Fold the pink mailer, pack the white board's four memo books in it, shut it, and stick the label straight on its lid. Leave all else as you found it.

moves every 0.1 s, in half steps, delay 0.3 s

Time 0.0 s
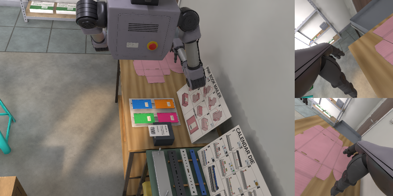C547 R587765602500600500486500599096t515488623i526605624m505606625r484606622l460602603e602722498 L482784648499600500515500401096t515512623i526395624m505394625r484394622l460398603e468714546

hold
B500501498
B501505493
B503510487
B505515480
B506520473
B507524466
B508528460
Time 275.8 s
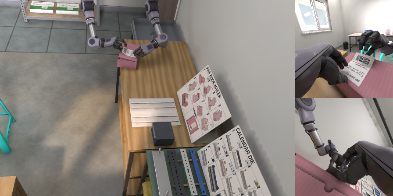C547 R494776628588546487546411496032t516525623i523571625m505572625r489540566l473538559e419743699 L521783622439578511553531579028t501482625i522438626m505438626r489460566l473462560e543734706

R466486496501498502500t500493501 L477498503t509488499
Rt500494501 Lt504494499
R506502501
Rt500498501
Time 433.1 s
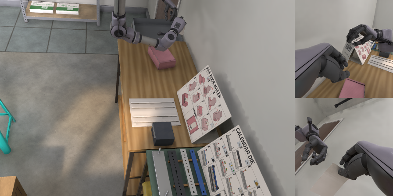C547 R586713624541547578522412542010t515534625i522559625m505560625r489540566l473538560e489701568 L572723651486580442415521549011t515466624i522440625m505440625r489460566l473462560e481699694

Rt501499499 B484569422
B484568423
B484565426
B484563429
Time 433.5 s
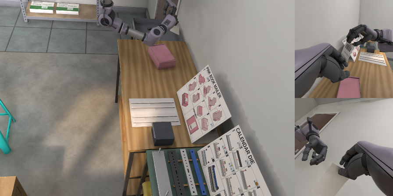C547 R575713627557547567530412536010t515534625i522559625m505560625r489540566l473538560e469701594 L568723657473580447429521567011t515466624i522440625m505440625r489460566l473462560e488699718

B485560432
B486557436
B487551441
Rt499501500 B488545449
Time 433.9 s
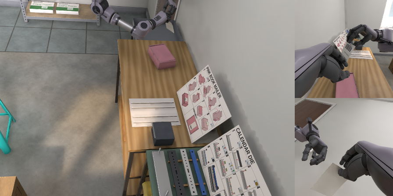C547 R566713633571547553538412528011t515534624i522559625m505560625r489540566l473538560e455701625 L565723664462580454445520581011t515466624i522440625m505440625r489460566l473462560e502699741

B489538456
B491530465
B494522474
Rt500500501 B496515482
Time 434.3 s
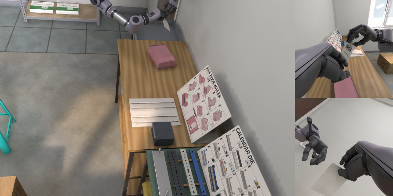C547 R559713639579547538542412521011t515534624i522559625m505560625r489540566l473538560e448701655 L565723670454580462462520590011t515466624i522440625m505440625r489460566l473462560e519699760

B498507492
hold
hold
Rt501500500
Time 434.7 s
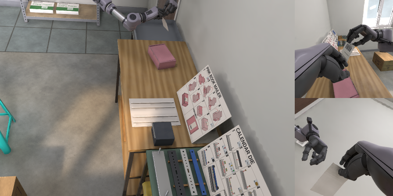C547 R558713641582547534543412518011t515534625i522559625m505560625r489540566l473538560e448701664 L565723671452580465467521592011t515466624i522440625m505440625r489460566l473462560e524699764

hold
R500504500t501500499 L500504500
R500514500t500500499e500514500 L500514500e500514500
R500526500e500528500 L500526500e500528500
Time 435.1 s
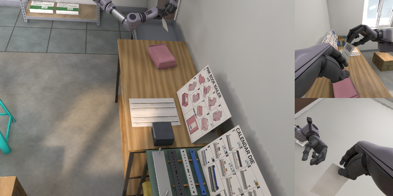C547 R558713641582547534543412518010t515534625i522559625m505560625r489540566l473538560e448701663 L565723671452580465467521592011t515466624i522440625m505440625r489460566l473462560e524699763

R500536500e500538500 L500536500e500538500
R500546500e500540500 L500546500e500542500
R500552500e502542499 L500552500e497542500
R500546500e500542500 L500546500e499542498
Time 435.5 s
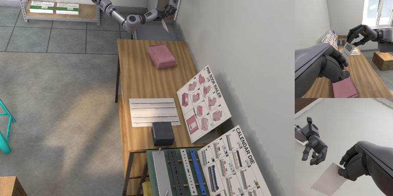C547 R558719641582547534543412518010t515534624i522559625m505560625r489540566l473538560e448706663 L565728671452580465467521592011t515466624i522440625m505440625r489460566l473462560e524704763

R500538500e500540500 L500540500e500540500
R500540500e500540500 L500540500e500540500
R500542500e500540500 L498542501e500540500
R500542500e500540500 L500542500e500540500
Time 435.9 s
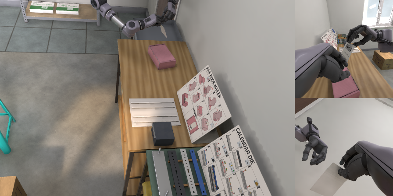C547 R558729641582547534543412518010t515534624i522559625m505560625r489540566l473538560e448716663 L565739671452580465467521592011t515466624i522440625m505440625r489460566l473462560e524714763

R500538500t499499501e500542500 L500538500e500540500
R500538500e500540500 L500536500e500540500
R500540500e500540500 L500540500e500540500
R500542500e500542500 L500544500e500542500
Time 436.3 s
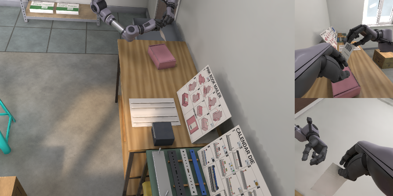C547 R558738641582547534543412518011t515534624i522559625m505560625r489540566l473538560e448725663 L565748671452580465467521592011t515466624i522440625m505440625r489460566l473462560e524722763

R500540500t500501500e500542500 L500540500e500542500
R500540500e500540500 L500540500e500540500
R500540500t500501499e500540500 L500540500e500540500
R500536500e500540500 L500536500e501540502
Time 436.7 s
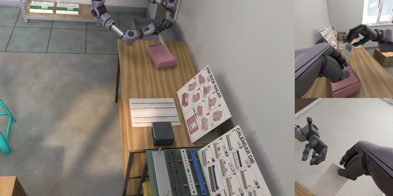C547 R558746641582547534543412518011t514533625i522559625m505560625r489540566l473538560e448731663 L565756671452580465467521592011t515466624i522440625m505440625r489460566l473462560e524729763

R500528500e498540501 L500528500e504540502
R500516500e498528501 L500516500e504528502
Rt501500500
hold
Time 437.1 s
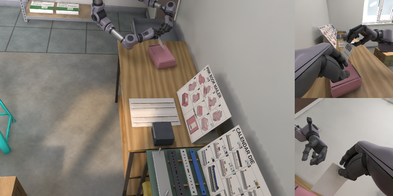C547 R558755641582547534543412518010t515534624i522559625m505560625r489540566l473538560e448742664 L564764671452580465467521592011t515466624i522440625m505440625r489460566l473462560e524740763

hold
hold
hold
hold
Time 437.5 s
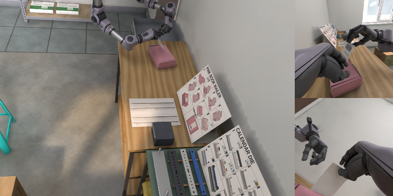C547 R558756641582547534543412518010t515534624i522559625m505560625r489540566l473538560e447744664 L565765671452580465467521592011t515466624i522440625m505440625r489460566l473462560e524742764

B500502500
B500505500
Rt499500500 B500507500
B500508500
Rt499500501 B500509500
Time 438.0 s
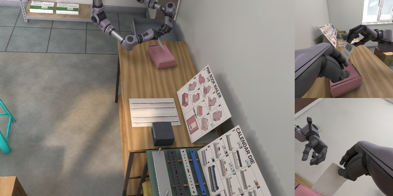C547 R558756641582547534543412518010t515534624i522559625m505560625r489540566l473538560e448744664 L565765671452580465467521592011t515466624i522440625m505440625r489460566l473462560e525742764

B500509500
B501509500
B501507500
Rt501500499 B500505500
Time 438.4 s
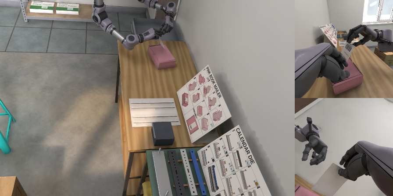C547 R560756644582547534543412518011t514534625i522559625m505560625r489540566l473538560e450744667 L567765674452580465467521592011t515466624i522440625m505440625r489460566l473462560e527742767

hold
hold
hold
hold
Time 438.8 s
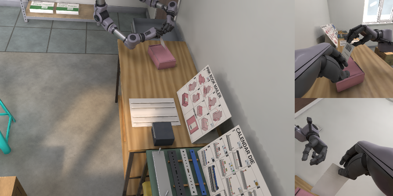C547 R562756647582547534543412518010t515534625i522559625m505560625r489540566l473538560e452744669 L569765676452580465467521592011t515466624i522440625m505440625r489460566l473462560e528742769

hold
hold
hold
hold
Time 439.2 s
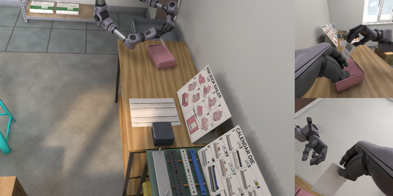C547 R562756647582547534543412518011t515534624i522559625m505560625r489540566l473538560e452744669 L569765676452580465467521592011t515466624i522440625m505440625r489460566l473462560e528742769

R505500496 L506502498500498500500
R511500494500502500500 L512506496502494499500
R514500492500504500500 L518508494500492497500
R516502491500504500500t499499501 L520510493500492497500
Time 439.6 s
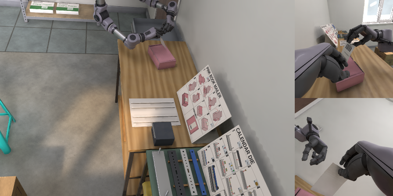C547 R562756647582547534543412518011t515534624i522559625m505560625r489540566l473538560e452744669 L569765676452580465467521592011t515466624i522440625m505440625r489460566l473462560e528742769

R519504488500504500500 L524512492502490496500
R521506489500504500500 L527514489502488496500
R523508487500506500500t500501500 L527514489502486496500
R520512487500506500500 L526514491502488496500
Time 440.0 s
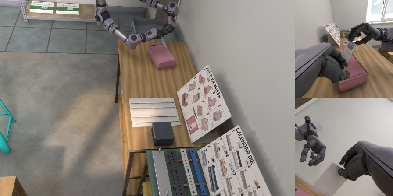C547 R564756645582547532544412517011t515534624i522559625m505560625r489540566l473538560e454744668 L572767675455581463462521590011t515466624i522440625m505440625r489460566l473462560e529742768

R520512487500504500500 L526514491502488496500
R523512487500504500500 L527512489502488496500
R521512489500504500500t501501499 L526512491502488496500
R517512489500504500500 L522512493502490496500
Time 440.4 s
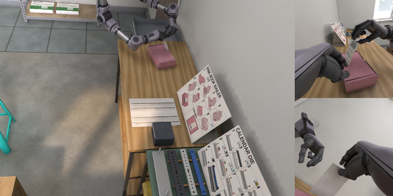C547 R570758642584547529544412515011t515534625i522559625m505560625r489540566l473538560e459744666 L579770673461583460454520586011t515466624i522440625m505440625r489460566l473462560e530742766

R513512490500504500500 L518510494500492497500
R511510494498504501500 L514508495500494497500
R508506497t500499500 L508504497500496497500
hold
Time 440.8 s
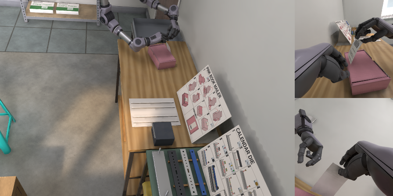C547 R574760639584547527544412514010t515535624i522559625m505560625r489540566l473538560e462743665 L584773671466584458448520583011t515466624i522440625m505440625r489460566l473462560e531742765

hold
hold
hold
R500506500t499500500
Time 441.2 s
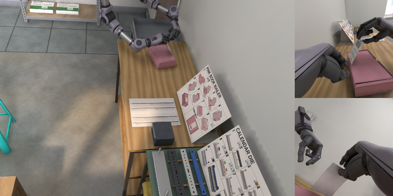C547 R575762638584547525545412514011t515534624i522559625m505560625r489540566l473538560e464743665 L586774670468585457446521581011t515466624i522440625m505440625r489460566l473462560e531742764

R502512499
R500512497
R498512497
R493510498
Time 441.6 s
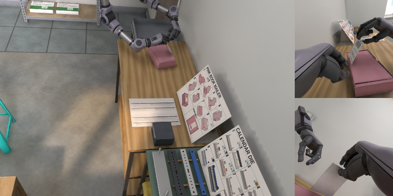C547 R575763638584547525545412514011t515534624i522559625m505560625r489540566l473538560e464743664 L586774670468585457446521581011t515466624i522440625m505440625r489460566l473462560e531742764

R488508497
R484508495t501500501
R481512492
R481516492
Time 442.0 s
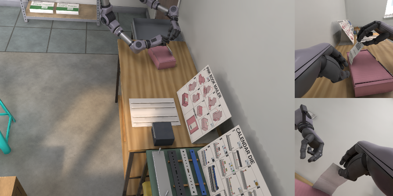C547 R575765638585547525545412514011t514534624i522559625m505560625r489540566l473538560e464743664 L586774670468585457446521581011t515466624i522440625m505440625r489460566l473462560e531742764

R481518492t500501500
R481520492
R482522493
R484526495
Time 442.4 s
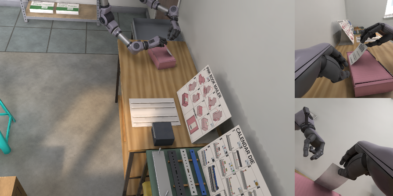C547 R571768636584547525545412514011t515534625i522559625m505560625r489540566l473538560e461743662 L586774670468585457446521581011t515466624i522440625m505440625r489460566l473462560e531742764

R485526494
R489526496t500500499
R492524496
R495524496
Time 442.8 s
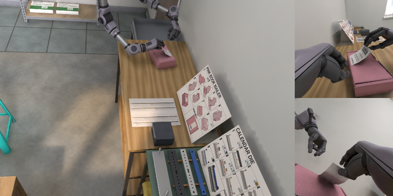C547 R567772635585547525545412514010t515534625i522559625m505560625r489540566l473538560e460743661 L586774670468585457446521581011t515466624i522440625m505440625r489460566l473462560e531742764

R496522498
R497518500
R498514501
R500510500
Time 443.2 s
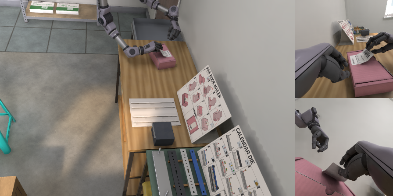C547 R565778634585547525545412514010t515534624i522559625m505560625r489540566l473538560e461743659 L586774670469585457446521581011t515466624i522440625m505440625r489460566l473462560e531742764

R500506500
R500504500
hold
Rt500499501
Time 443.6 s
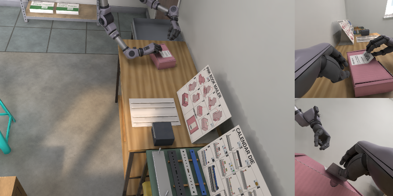C547 R565781634585547525545412514010t515534624i522559625m505560625r489540566l473538560e461743659 L586774670468585457446521581011t515466624i522440625m505440625r489460566l473462560e531742764

hold
hold
hold
L495502481500510500500i500501500
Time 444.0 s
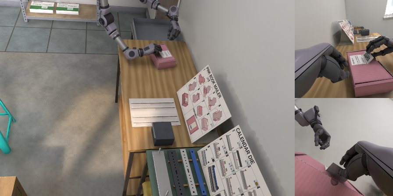C547 R565782634584547525545412514011t515534624i522559625m505560625r489540566l473538560e462743658 L586774670468585457446521581011t515466624i522440625m505440625r489460566l473462560e531742764

L492506460500520500500t500495499i500503499m500502499r500500499l500500499
L494508452500524500500t500499500i500502500m500501500l500501500
Rt500499500 L493510455500524500500t500498500i500501500m500501500
L494510456499522498500t500494498i500503499m500503499r500500498l500500499
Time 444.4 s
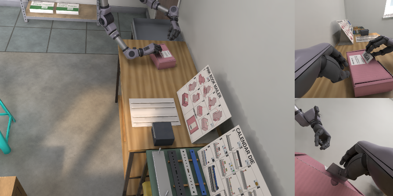C547 R564782634584547525545412514010t515534625i522559625m505560625r489540566l473538560e462743659 L585774667466585459450521584011t515466624i522440625m505440625r489460566l473462560e533742759

L494512456499522498500t500499500i500501500m500501500r500500501l500499500
L497514457498522501500t500502501i500499501r500500501
L502514456498520501500i500498501l500500501
L504518452499522498500
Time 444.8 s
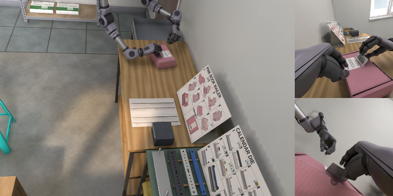C547 R565782634584547525545412514011t515534625i522559625m505560625r489540566l473538560e462743659 L584777658460585465466522591003t515461623i521443625m505443624r489460565l473463559e538740747

L504520449498522497500
L505522454497518500500
L504524466499512498500
L503524480499506498500
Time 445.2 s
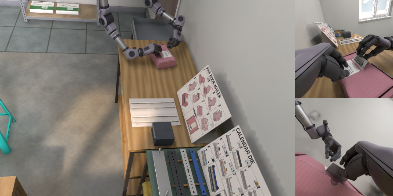C547 R565782634584547525545412514011t515534625i522559625m505560625r489540566l473538560e462743659 L583780649455584470480523595007t515464624i521442626m505442625r489460566l473462560e544737738

L501522494500502500500
Rt499500499 L498518501
L498516501t499501500
L497518502t498502500
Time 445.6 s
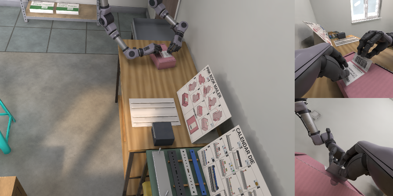C547 R565782634584547525545412514011t515534625i522559625m505560625r489540566l473538560e462743659 L584786641452584474490525596007t515464625i521441626m505442625r489460566l473462560e552730728

Lt497502500m500499501
Rt499501500 Lt496502500
L497514502
Rt499501501 L495502504t495502501m500499502
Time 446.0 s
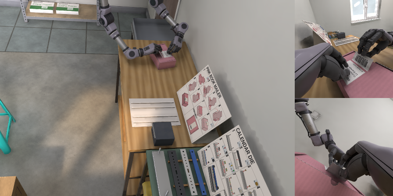C547 R565782634584547525545412514011t515533624i522559625m505560625r489540566l473538560e462743658 L584786641452584473490525596007t518464624i521441626m505442624r489460566l473462560e552730727

L494492502
L482490496498504501500t496502501m500499502
L473494491495508504500m500500499
Rt500499500 L469498486495510504500t502499500
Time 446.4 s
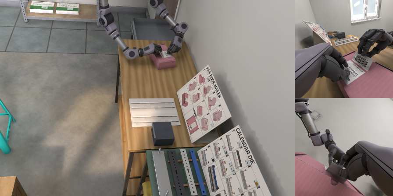C547 R565782634584547525545412514010t515534624i522559625m505560625r489540566l473538560e462743658 L584786641452584474490524596007t515463624i521441626m505442626r489460566l473462560e551731728

L469500486495510504500
L480504490
L490512497
L497514500
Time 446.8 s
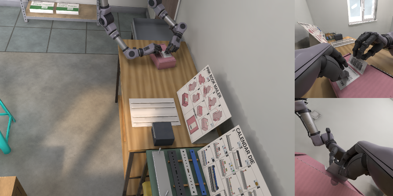C547 R565782634584547525545412514010t515535625i522559625m505560625r489540566l473538560e462743659 L578785639449582474495527596009t514465625i521441626m505442625r489460566l473462560e549731726

L500516500
L497518500
L496518501t497502500
L494520499t496502500
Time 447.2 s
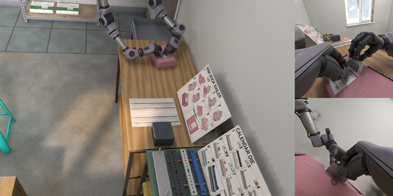C547 R565781634585547525545412514010t515535624i522559625m505560625r489540566l473538560e462743658 L576786638448582474496528596006t517463624i521441626m505442625r489460566l473462560e550730725

Rt501499500 L494522499t495503500
Lt494503500m500500501
Rt501498500 L494520502502500499500
Lt494502500i500502499m500498501
